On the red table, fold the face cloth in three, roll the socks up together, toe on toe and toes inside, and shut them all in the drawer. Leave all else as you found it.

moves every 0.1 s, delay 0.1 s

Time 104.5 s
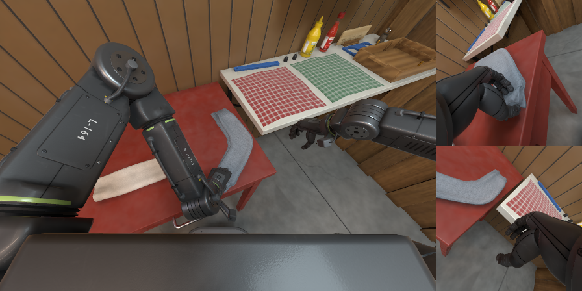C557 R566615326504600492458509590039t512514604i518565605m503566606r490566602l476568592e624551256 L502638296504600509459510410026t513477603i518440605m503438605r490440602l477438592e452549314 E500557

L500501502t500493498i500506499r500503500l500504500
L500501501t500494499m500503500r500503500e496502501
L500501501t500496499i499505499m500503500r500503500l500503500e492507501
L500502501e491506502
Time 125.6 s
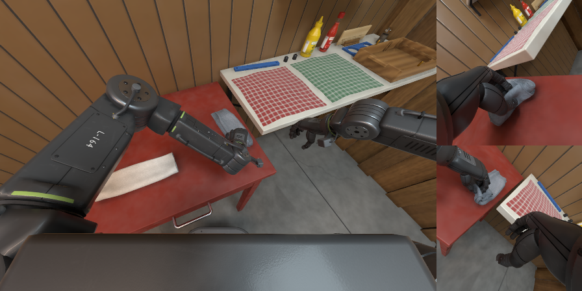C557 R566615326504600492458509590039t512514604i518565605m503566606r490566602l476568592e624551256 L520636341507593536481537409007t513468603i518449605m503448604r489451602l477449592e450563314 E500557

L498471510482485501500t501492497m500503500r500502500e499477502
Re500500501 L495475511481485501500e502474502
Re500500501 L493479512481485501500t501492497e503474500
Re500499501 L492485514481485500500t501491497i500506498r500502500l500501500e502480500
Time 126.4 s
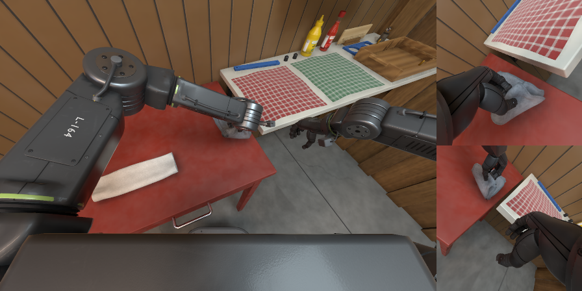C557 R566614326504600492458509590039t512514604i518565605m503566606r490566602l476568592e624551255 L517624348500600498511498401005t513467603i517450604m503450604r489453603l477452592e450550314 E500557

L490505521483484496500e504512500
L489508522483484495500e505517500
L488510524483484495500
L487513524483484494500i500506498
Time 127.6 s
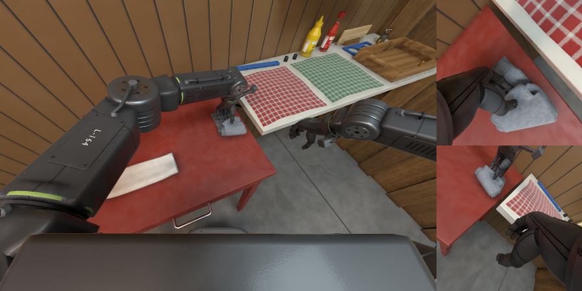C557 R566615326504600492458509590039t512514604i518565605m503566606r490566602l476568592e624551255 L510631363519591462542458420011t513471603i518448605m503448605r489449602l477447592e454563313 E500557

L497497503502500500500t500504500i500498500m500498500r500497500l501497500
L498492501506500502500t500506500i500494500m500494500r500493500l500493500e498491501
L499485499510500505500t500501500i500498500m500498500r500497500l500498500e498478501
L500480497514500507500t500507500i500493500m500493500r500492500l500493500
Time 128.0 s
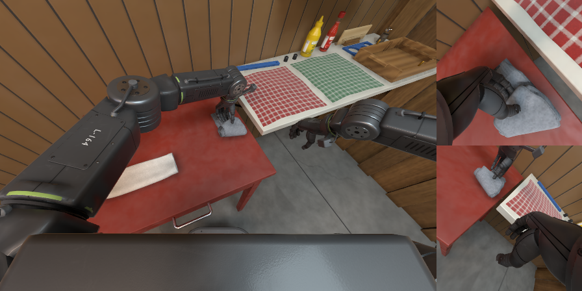C557 R566615326504600492458509590039t512514604i518565605m503566606r490566602l476568592e624551255 L509630364519591464542459419025t512480604i518442605m503442605r490442602l477440592e453562313 E500557

L500478497515500508500t500502500i500499500m500498500r500498500l500498500
L500477497516500508500t500506500i500494500m500494500r500494500l500494499
L500478497515500508500t500505500i500495500m500495500r500495500l500495499
L499484497511500506500r500496500
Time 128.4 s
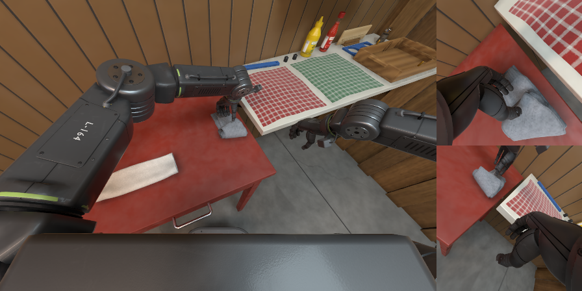C557 R566615326504600492458509590039t512514604i518565605m503566606r490566602l476568592e624551255 L509624364511597479545476414035t512484605i518437605m503437605r490436602l477435592e453554314 E500557

hold
L499496499503500501500
hold
hold
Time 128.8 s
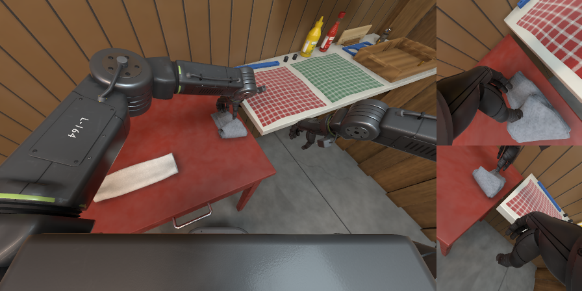C557 R566615326504600492458509590039t512514604i518565605m503566606r490566602l476568592e624551256 L509621364506599488546487412044t512489605i518433605m503432605r490432602l477430591e453551314 E500557

hold
R487498504t500499500r500501500e496499514 L480493491e483481500
R475497508i500501500m500501500l500501500e492497527 L461487483e464469499
R465496512 L448482477500502500500
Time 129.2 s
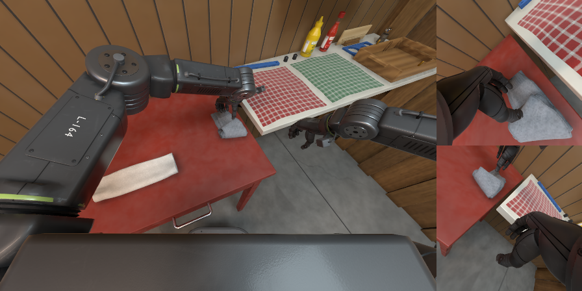C557 R564615326504600492458509590040t512513604i518565605m503566606r489566602l476568592e624551256 L507620363506599489546488412044t512489605i518433605m503432605r490432602l477430591e452549314 E500557

R460496514t500499500i500502500r500501500 L445483474500505500500
R459496515i500501500 L451486473501510501500e450468490
R460496515t500498500i500501500m500501500r500501500l501501500 L458490473502514501500i500501500m500501500l500501500e457471488
R460498514502500501500r500501500 L465493472502518501500e460474486
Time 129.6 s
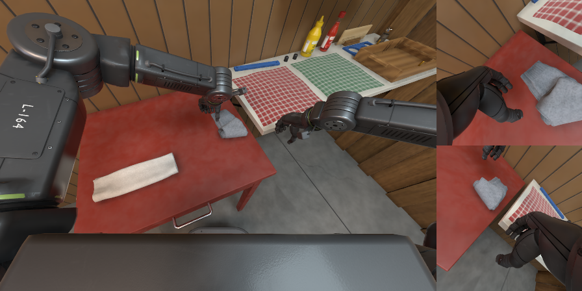C557 R553613331505600492458509590042t512512604i518567605m503567606r489567602l476569592e620548268 L492615356505599490540489409044t512489605i518433605m503432605r490432602l477430591e436539312 E500557

R460500513505501502500i500501500m500501500r500501500l500502500 L469496472502521501500t500499500r500501500
R459503514509503504500r500501500 L470497472503523501500
R458507513513504505500t501499500i500501500m500501500r500501500 L471498473503524500500
R458511513517505507500i500501500r500501500 L472498472503524500500m500501500e453500481
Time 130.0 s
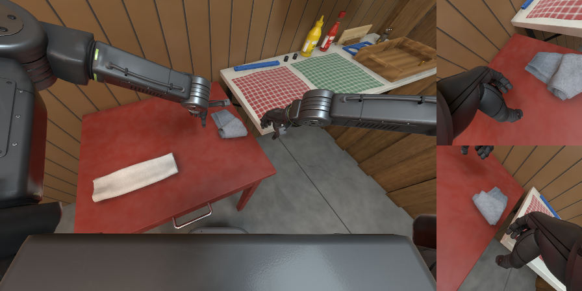C557 R540614336503600497459504591044t512511604i518568605m503568606r489568602l477571592e613547280 L481613348502600493518493402043t512488605i518433605m503433605r490433602l477431591e423531308 E500557

R457514513520506508500t500498500i500502500m500502500r500502500l500501500 L473497473503524500500t500499500r500501500l500501500e451506479
R457516512522507509500t500499500i500501500 L473498472503524500500i500501500e451509476
R457517512523507510500t500499500i500501500 L473498473503524500500i500501500e451513473
R460518511522507510500 L473499473503524500500e450516469
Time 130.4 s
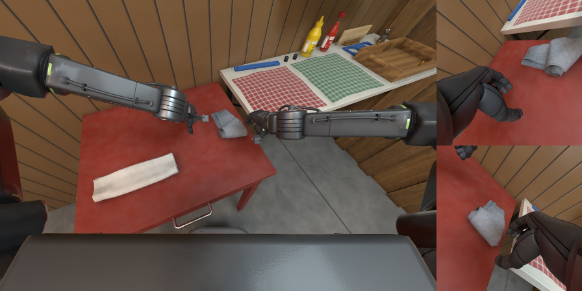C557 R527618341496598517466482592047t513509604i518569605m503569606r489570602l476572592e607554289 L473613340501600497492497400041t512487605i518434605m503434605r490434602l476432591e407532301 E500557

R465520510520506509500 L475498474503523501500e453518468
R475524508515505506500 L482498481503517501500
R485529506 L490499488
R493532505 L496499495
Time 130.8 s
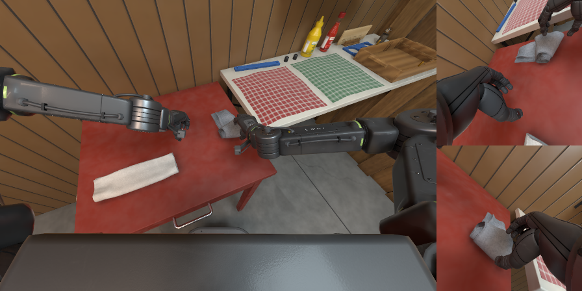C557 R517625345489593536474462589048t513509604i518569605m503570606r489570602l477572592e599567295 L466612333500600500470500405041t512487605i518434605m503434605r490434602l476432591e393537292 E500557

R497532505502500501500t500502500i500498500m500498500r500498500l500499500e490519502
R499523504t500505500m500498499l500498500e492512502
R499514503t500503500m500497500r500498500l500499500
R499506503t500502500i500499500m500499500r500494500l500495500
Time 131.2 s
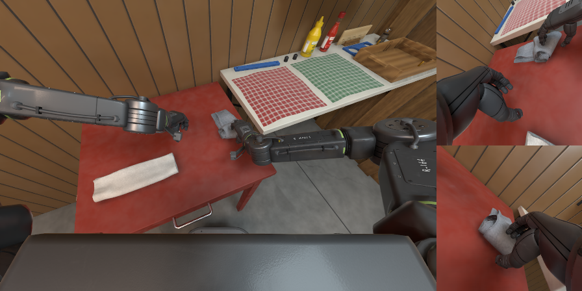C557 R515634347489591539475460588043t513512604i518568605m503568605r489569602l477570592e595574296 L465612332500600500468500405041t512487605i518434605m503434605r490434602l476432591e391538290 E500557

R499503503t500506500i500496500m500498500r500494500l500494500
R500502503t500504500i500495500m500495500r500496500l500498500
R500501503t500502500i500498500m500499500r500497500l500496500
R500501503t500506499i500496499m500497499r500496500l500495500
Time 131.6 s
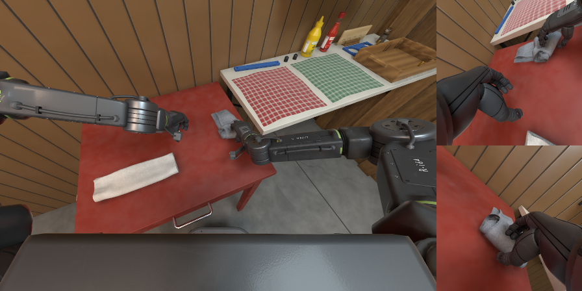C557 R515635349489591539475459588035t513516604i518564605m503564605r489563602l476566592e594575297 L465612332500600500468500405041t512487605i518434605m503434605r490434602l476432591e391538290 E500557

R499501503t500509498i500495499m500497499r500496500
R499502503t501513497i500493499m500496499
R499502503t501511498i500493499m500496500r500498500l500498500
R499502503t501508498i500494499m500496500r500497500l500497500
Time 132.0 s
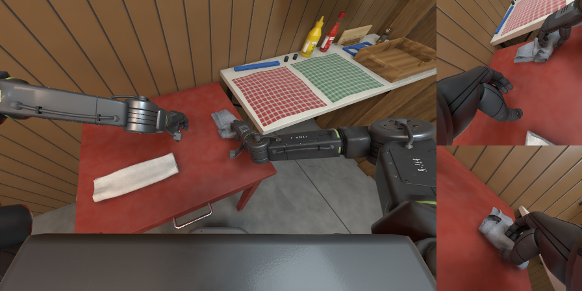C557 R514636350489591539475459588021t513527602i518560605m504561604r489559602l476561592e594575297 L465612332500600500468500405041t512487605i518434605m503434605r490434602l476432591e391538290 E500557

R499502503t500506499i499494499m500496500r500497500l500497500
R499502503t500505499i499494499m500496500r500496500l501496499
R499502503
R499503503t500504499i500494499m500496499r500497500l500497500
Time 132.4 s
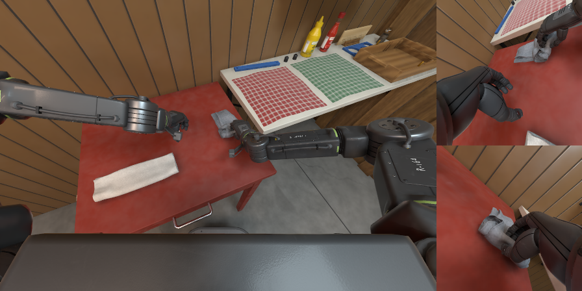C557 R514636351489591539475459588012t513532602i517556604m504557604r489555602l477556592e593575297 L465612332500600500468500405041t512487605i518434605m503434605r490434602l476432591e391538290 E500557

R500503503t500505499
R500503502m500497500r500498500l500498500
Ri500495499
Rt501505498m500497500r500498500
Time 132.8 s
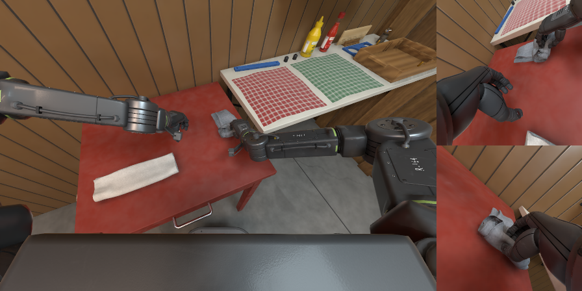C557 R514636352488591539475459588009t513533602i517554604m503555604r489552602l477553592e593575298 L465612332500600500468500405041t512487605i518434605m503434605r490434602l476432591e391538290 E500557

Rt501506498i500494499l500499500
Rr500498500
R500502501499500499500m500497499l500499500
R497494504494497498500l500499500
R494485508488493496500l500499500
R491479513483491494500t500507498m500497500e489457518
R489477516481490493500i500495499r500499500
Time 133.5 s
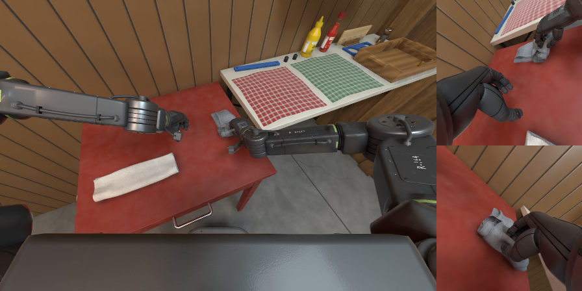C557 R513635353489593534472464589008t514532602i518553604m503553604r489550602l477552592e592573299 L465612332500600500468500405041t512487605i518434605m503434605r490434602l476432591e391538290 E500557

R487479519480491492500l500499500
R487483521480492492500t500507498i500494499m500497499r500498500
R487487524480493492500l500498500
R487491526480494491500t500508497i499494498m500497499
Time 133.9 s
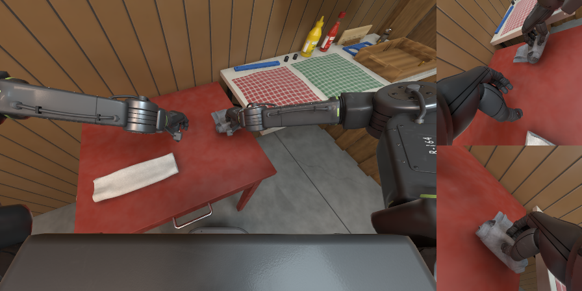C557 R510629358495599513460486591006t514533602i518552605m503552605r489549603l477551592e586558305 L465612332500600500468500405041t512487605i518434605m503434605r490434602l476432591e391538290 E500557

R487495526480496491500i499493498m500496499r500498500
R486498526480498491500l500499500
R486501526480500491500
R485505526479500490500t501509497
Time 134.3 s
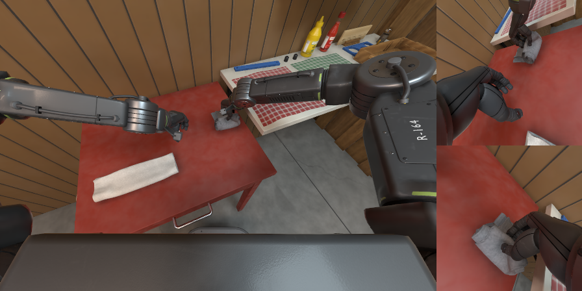C557 R506628366505599491456511589005t513533602i517551605m503551605r489548603l477549592e572550311 L465612332499600500468500405041t512487605i518434605m503434605r490434602l476432591e391538290 E500557

R485510525480500491500
R484514524481499491500l500499500
R488513517486499494500i500493498
R492509508491500497500m501497499r500499499
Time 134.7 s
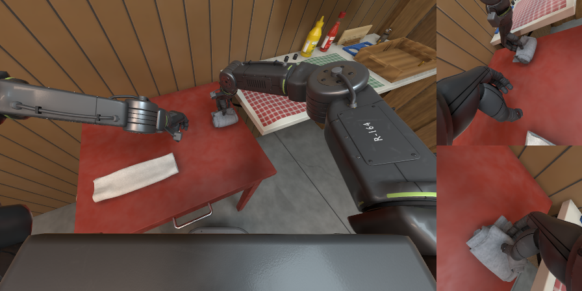C557 R502630374516594469458535584005t514533603i517551605m503550605r489547603l477548592e552558314 L465612332499600500468500405041t512487605i518434605m503434605r490434602l476432591e391538290 E500557

R497504503t500507497i500495498m501498499r500500499l500501500
R499501501t500501500i500498499m501500500r500503500l500504500
R500499501t499490501i500506500m500506500r500510500l500509500
R499499501t499493502i500502501m500502501r500505500l500506500 L501500499
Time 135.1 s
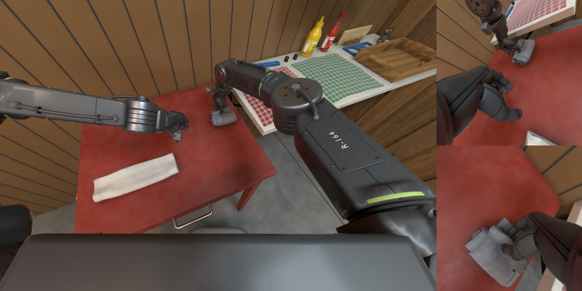C557 R500632377518591462459543581006t514532603i517551605m504551605r489548602l476549592e538564312 L465612332500600500468500405041t512487605i518434605m503434605r490434602l476432591e391538290 E500557

R500498502t499488501i500507501m499507501r500508500l500508500
R499498502t500493501i500503501m500503501r500503500l500502500
R501493501504500501500t500489500i500506500m500506500r500507500l500507500e512499502
R503486496508500503500t500490500i500508500m500508500r500509500l501509500
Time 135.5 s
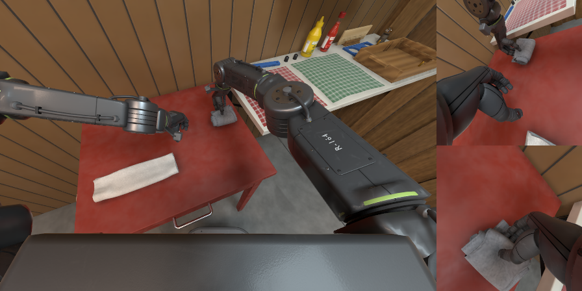C557 R499632378518590462459543581024t512521605i518557606m503557606r489557602l476558592e534565311 L465612332500600500468500405041t512487605i518434605m503434605r490434602l476432591e391538290 E500557

R505478492512500505500t500499500i500502500m500502500r500503500l501503500
R506474489514500507500t500498500i500505500m500505500r500505500l500505500
R506471487515500509500l500503500
R506471487516500509500t500493500i500509500m500509500r500508500l500509500
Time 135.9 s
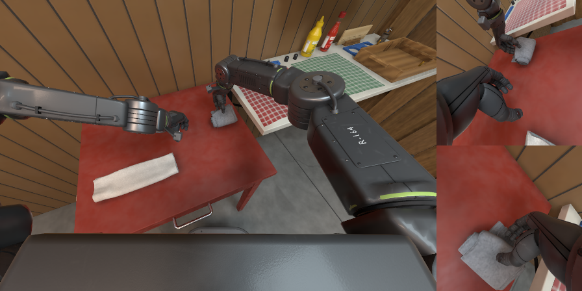C557 R500627378515595472458532585035t513515605i518562606m503562606r489563602l477564592e549560314 L465612332500600500468500405041t512487605i518434605m503434605r490434602l476432591e391538290 E500557

R505474488514499509500t500493500i500507500m500508500r500507500l500508500
R503482491l500505500
hold
R501496497
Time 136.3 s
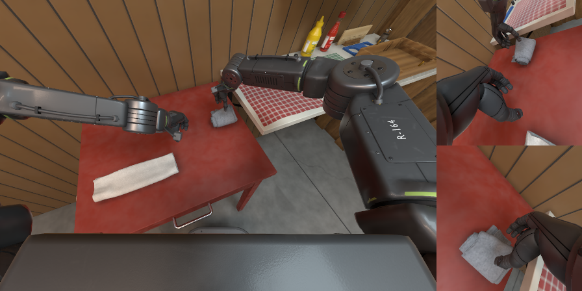C557 R501619375507599487456515588051t512508605i518571606m503572606r489571602l477575592e564552313 L465612332500600500468500405041t512487605i518434605m503434605r490434602l476432591e391538290 E500557

hold
hold
hold
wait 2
R502499499 L502499499
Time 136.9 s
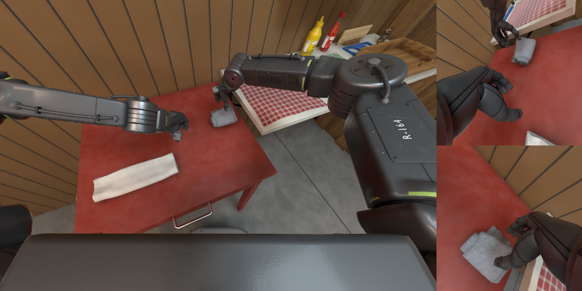C557 R501618375506599488455514588052t512507605i518571606m503572606r489572602l477574592e565552313 L465612332500600500468500405041t512487605i518434605m503434605r490434602l476432591e391538290 E500557

L503499499
hold
hold
hold
hold
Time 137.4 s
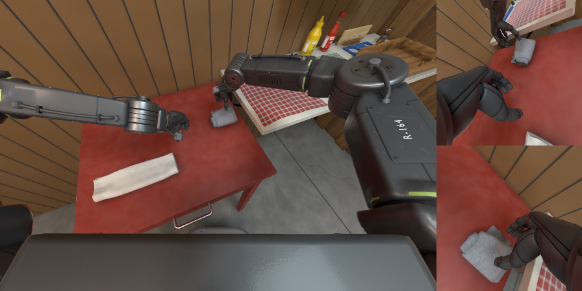C557 R501618375506599488455514588052t512507605i518571606m503572606r489572602l477574592e565552312 L466612332500600500468500405041t512487605i518434605m503434605r490434602l476432591e392538290 E500557

R504501493507501503500m500499500
R507503487513502505500l500499500e524495494
R510505482518503508500l500501499e533497491
R510506478520502509500t500501500i500499500m500499500r500499500l500499500
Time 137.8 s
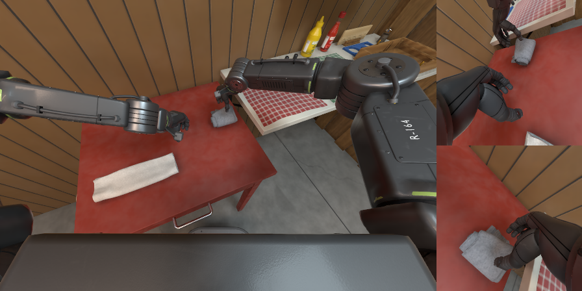C557 R503619373503600496456505590052t512507605i518571606m503572606r489572602l477573592e569551312 L466612332500600500468500405041t512487605i518434605m503434605r490434602l476432591e392538290 E500557

R509507477520502510500t500504500
R509507477520502510500t500501500m500499500l500498500
R508507479520502510500t500502500m500498500r500499500
R508508481519502510500t500507499i500497499m500497499
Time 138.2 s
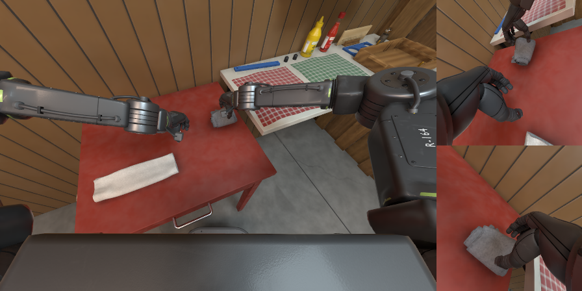C557 R505622367493598518459481589049t513509605i518571606m503571606r489571602l477572592e580555308 L466613332500600500468500405041t512487605i518434605m503434605r490434602l476432591e392538290 E500557

R507510485517502509500t500501500i500501500m500499500
R506514488513502507500t500498500i500500499m500501500
R504520494509501504500i500501500e506528491
R501524498e499524495
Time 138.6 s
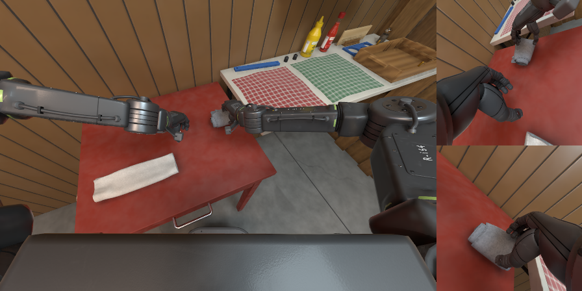C557 R507625364485593535464462585047t512510605i518570605m503569605r489571602l477572592e588566303 L466613332500600500468500405041t512487605i518434605m503434605r490434602l476432591e391538291 E500557

R500527501503500501500e494521498
R499527502t500502500i500497500m500497500r500497500l500498500e491518500
R499521503t500505500m500499500r500494500l500494500
R499512503t500502500i500498500m500498500r500498500l500498500
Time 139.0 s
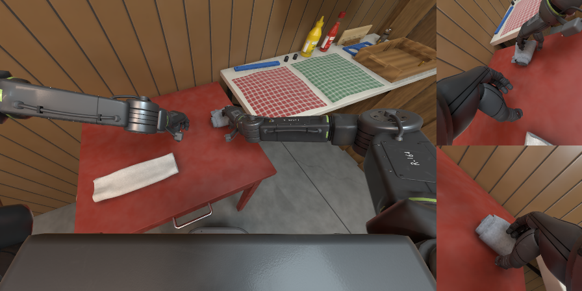C557 R507633364484591538464459584046t513510605i518569605m503569605r489569602l477570592e588573301 L466612332500600500468500405041t512487605i518434605m503434605r490434602l476432591e392538290 E500557

R498506502t500501500i500499500r500495500l500496500
R499503503t500506500i500496500m500497500r500495500l500496500
R499503503t500504500i500495500m500495500r500497500l500497500
R499503504t500504500i500495500m500495500r500497500l500497500
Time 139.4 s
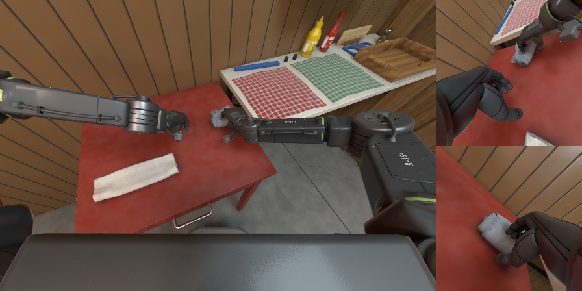C557 R506635365484591538464459584039t513515605i518566605m503567605r489563602l477565592e586575302 L466612332500600500468500405041t512487605i518434605m503434605r490434602l476432591e391538291 E500557

R499502504t500503500i500495500m500495500
R498502503i500498500m500499500r500496500l500496500
R498502503t501509498i500496499m500498499r500496500l500496500
R498503503t501515497i500493499m500496499l500496500
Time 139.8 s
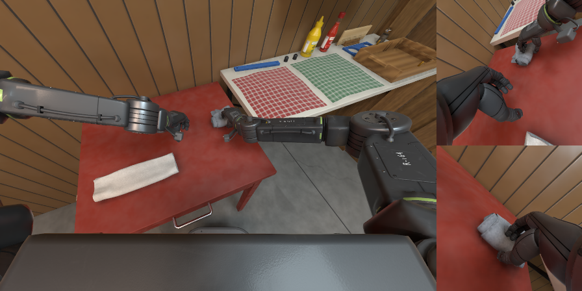C557 R506636367484591538464459584031t513519604i518562605m503562605r489560602l477561592e585575302 L466612332500600500468500405041t512487605i518434605m503434605r490434602l476432591e392538291 E500557

R499503503t501514497i500493499r500498500
R499503503i500493499m500496500r500498500l500498500
R499503503t501507498i500493499m500496500r500497500l500498500
R499504503i500493499r500497500l500497500
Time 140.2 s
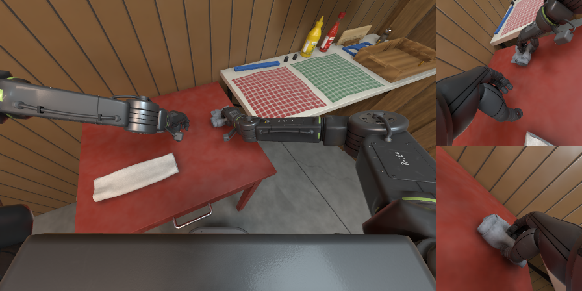C557 R505636368484591538464458584016t514530602i518558605m503559604r489557602l476558592e584576303 L466612332500600500468500405041t512487605i518434605m503434605r490434602l476432591e391538291 E500557

R499504504t500506498i500493499m500496500r500497500
R499505503t500506498
R499505503i500493499l500498500
R500504499t500507499m500497500r500499500
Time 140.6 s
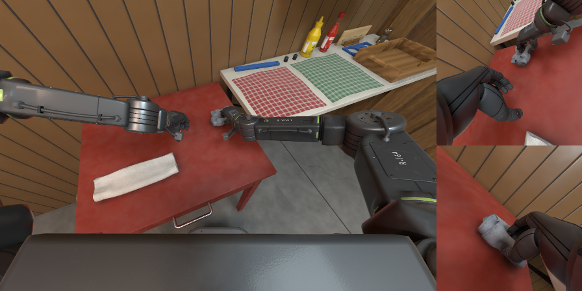C557 R505636369484591539464458583013t514531602i518556605m503556604r489553602l476555592e583576303 L466612332500600500468500405041t512487605i518434605m503434605r490434602l476432591e392538291 E500557

R506503487r500499500
R513502474t500507498i499493499r500498500
R518502463t500508497i499491498m501495499r500497500l501498500e526500485
R521500457e528498483
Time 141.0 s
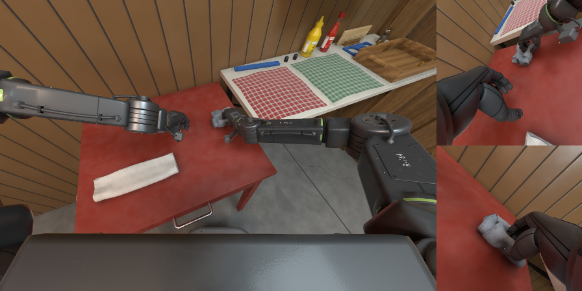C557 R507636365484591539464458583013t514532603i518558606m503558605r489553603l476554592e586576302 L466612332500600500468500405041t512487605i518434605m503434605r490434602l476432591e392538291 E500557

R518496463496499498500
R513491473492498497500
R504486491486497494500
R497482505482497492500
